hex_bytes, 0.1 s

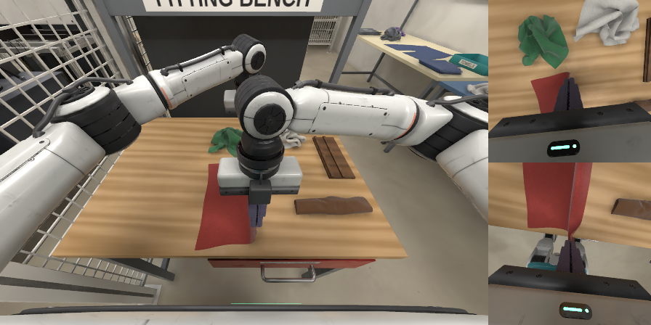R 27 360 145, 2 99 -13, 100 -2 1, 2. L 17 365 440, 3 99 14, 100 -3 1, 2. Base. Head 0 49. Camera 1373, 0 75 66, 100 0 0

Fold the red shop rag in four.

7FC7908397CC810797FFF7F57AD8587E480E7FCFFE800800800800800
